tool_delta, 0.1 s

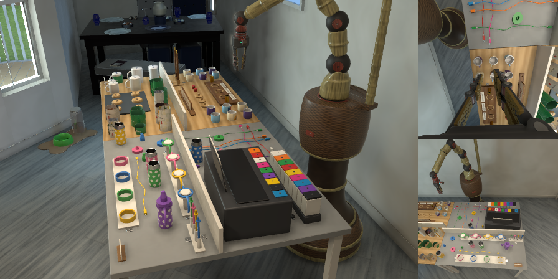R 166 744 2339, -1 100 7, -97 0 -23, 28. Base. Camera 1102, -1 47 89, 100 1 0

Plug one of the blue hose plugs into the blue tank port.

R497491505503500535500
